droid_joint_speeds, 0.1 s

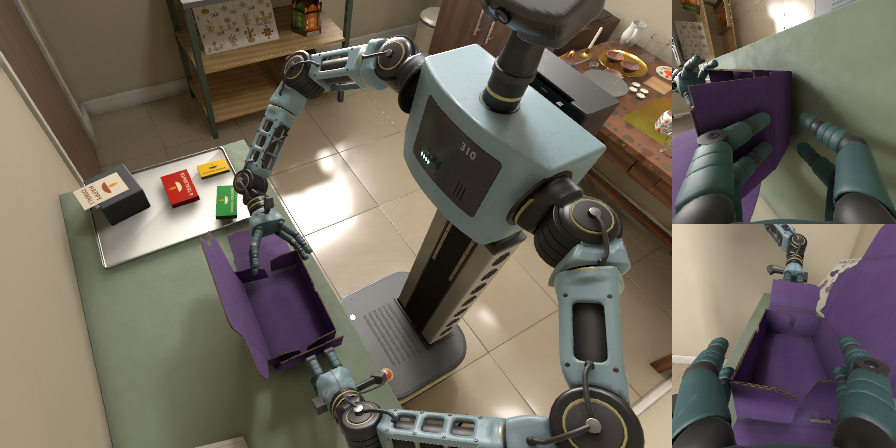R joints 43 57 -86 84 -8 54 132, 411 -119 885, 7 98 -16, 99 -4 16, 112, tips 18 -66 131, 19 66 131, -19 65 132, -19 -65 131. L joints 83 55 -118 93 -39 42 88, 443 150 880, -4 -70 -71, 4 71 -71, 29, tips 19 23 131, 19 -22 131, -19 -22 131, -19 22 131. Torso joints 750. Base. Camera 586 358 1723, -33 -49 -81, -88 48 7

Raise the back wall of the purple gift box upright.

[0.00, 0.00, 0.00, 0.00, 0.00, 0.00, 0.00, 0.00, 0.000, 0.000, 0.000, 0.000, 0.000, 0.000, 0.000, 0.000, 0.000, 0.000, 0.000, 0.000, 0.54, -0.58, -0.51, 0.26, -0.61, -0.43, 1.15, 0.74, 0.000, 0.000, 0.000, 0.000, 0.000, 0.000, 0.000, 0.000, 0.000, 0.000, 0.000, 0.000, 0.000, 0.000, 0.000, 0.00]
